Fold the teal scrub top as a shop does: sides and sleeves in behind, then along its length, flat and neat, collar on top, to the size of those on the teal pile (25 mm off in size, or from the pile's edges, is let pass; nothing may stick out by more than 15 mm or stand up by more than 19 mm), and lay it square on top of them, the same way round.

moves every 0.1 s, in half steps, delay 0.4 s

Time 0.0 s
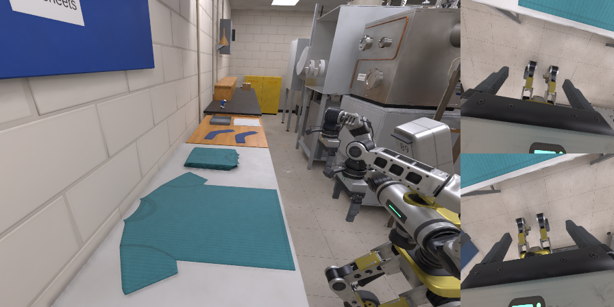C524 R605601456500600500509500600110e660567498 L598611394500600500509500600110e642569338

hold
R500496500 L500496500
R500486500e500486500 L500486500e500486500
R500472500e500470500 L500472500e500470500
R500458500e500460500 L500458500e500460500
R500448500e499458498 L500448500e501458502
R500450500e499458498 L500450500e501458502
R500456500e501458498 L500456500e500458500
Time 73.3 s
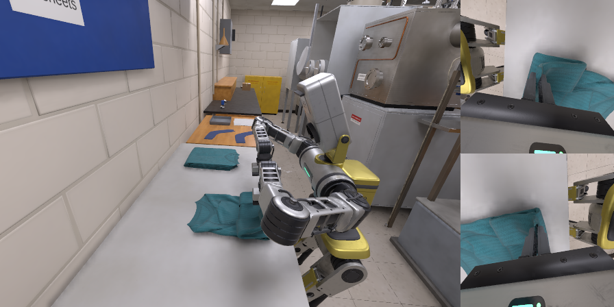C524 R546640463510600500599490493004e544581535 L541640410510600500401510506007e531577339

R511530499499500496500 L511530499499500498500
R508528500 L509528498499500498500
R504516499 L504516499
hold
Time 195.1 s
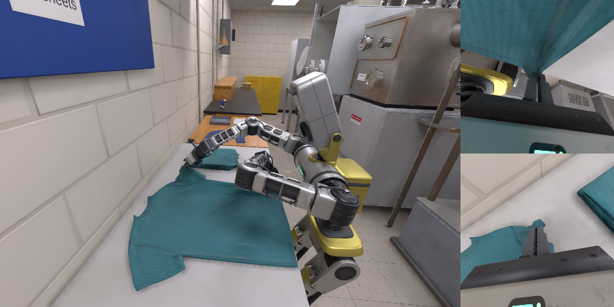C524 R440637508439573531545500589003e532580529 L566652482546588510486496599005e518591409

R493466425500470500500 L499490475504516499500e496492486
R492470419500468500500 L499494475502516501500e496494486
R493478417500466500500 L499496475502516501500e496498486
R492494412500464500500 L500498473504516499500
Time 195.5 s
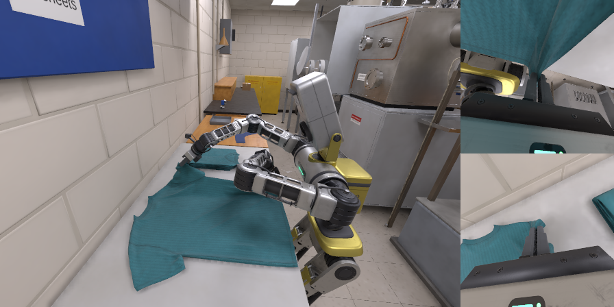C524 R438627496435573520529500596003e532576527 L566649477547588508494494600005e517590406

R492510414500466500500 L500500473504516499500
R494520415500466500500 L499504475502516499500
R494528419500468500500 L499508475502516499500
R495534426498470501500 L498510477502514499500
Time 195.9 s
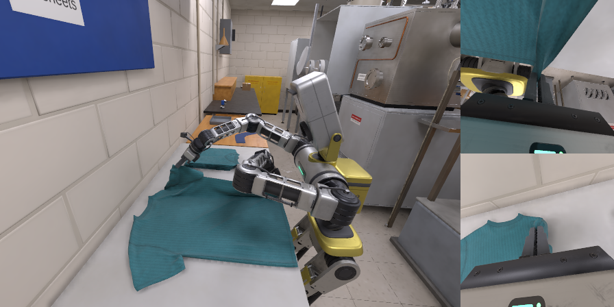C524 R437621481432573506508500600003e530574522 L566648473547588505504492600005e516589402

R495538432498474501500 L500510477502512501500
R496540441500476500500 L499510481502512501500
R497542447500478500500e486524471 L499510483502510499500
R497544453500482500500 L500510485502508499500
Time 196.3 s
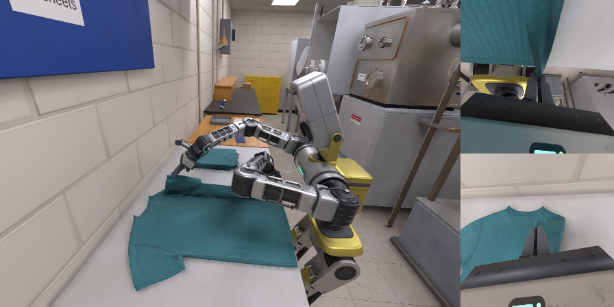C524 R435626460433573487481500598003e526578516 L565649466548588502517488598005e515591399

R497542460500484500500 L500510487502508499500
R499540468500488500500 L500510492502506499500
R498540477499490502500 L500510494502504501500
R499538481500492500500 L500510494502504501500
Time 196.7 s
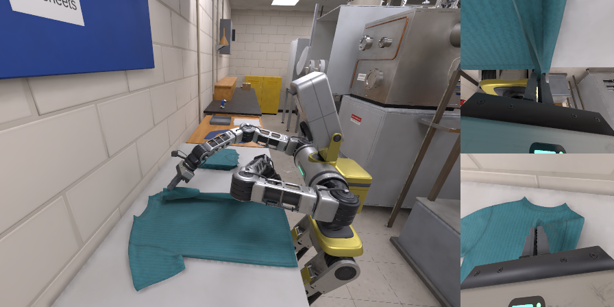C524 R434635448436573476464500593003e523584510 L565651462549587500525487596005e514592396

R498534485500494500500 L500508494
R500532487500494500500 L499508496502502499500
R500530492 L501508498
R500528494 L501506498
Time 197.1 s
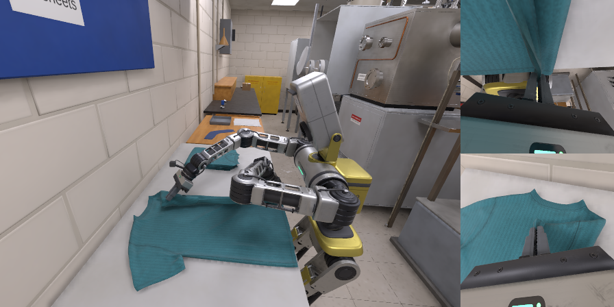C524 R434644442439573470456500590003e521590505 L565653460549587499529485595005e513594394

R499526496500498500500 L501506498500502500500
R499524498 L500506500
R501522498 L500506500502500499500
R501514498
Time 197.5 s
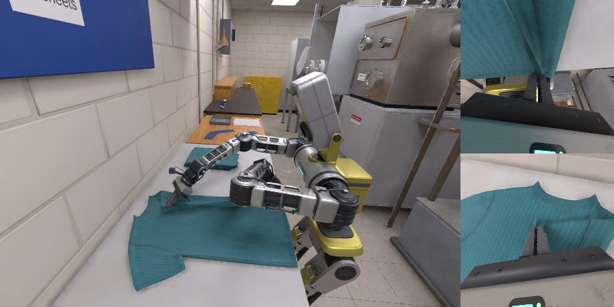C524 R434650439440573468453500588003e520594503 L565655460549587500530483594005e513595393

L501502498500500500500
R500500500
hold
hold
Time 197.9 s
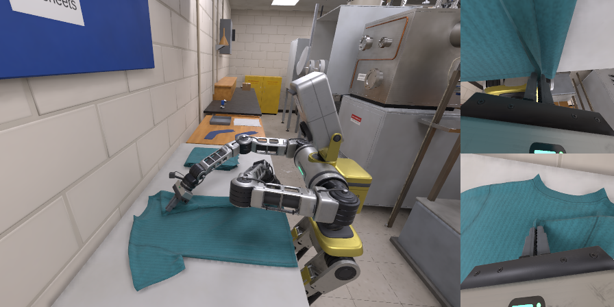C524 R434655439440573468453500588003e520597502 L565656459549587500530483594005e513596393

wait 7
R500502500500500500510
R501502498500500500507 L500500500500500500505
L499502498
R501502496500500500507 L499504498500500500507
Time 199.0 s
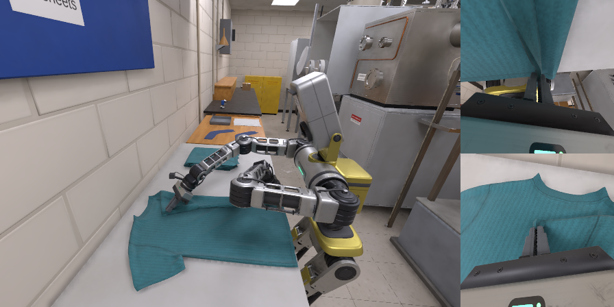C524 R434656438440573468453500588003e520598502 L565656459549587500530483594005e513596393

R501504496 L499504496
R502506494500500500512 L498504493500500500512
R504506493 L496506491
R505506489500500500513 L497506489500500500513
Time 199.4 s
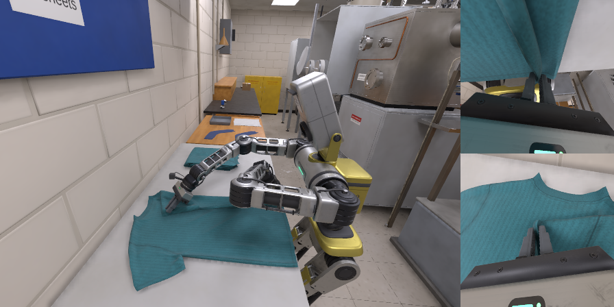C524 R434656438440573468453500588014e520598502 L565656459549587500530483594017e513596392

R509504484 L496508484
R512504479 L495508480
R514504473 L495504474
R515502469 L498502470
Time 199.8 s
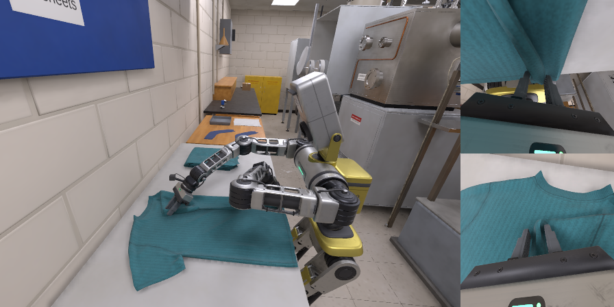C524 R435657437440573468453500588041e520598501 L565657457549587500530483594041e513597391

R518500466 L497500468
R521500464 L497500466
R521500462 L499500466e499492468
R519500462 L499500466e500490471
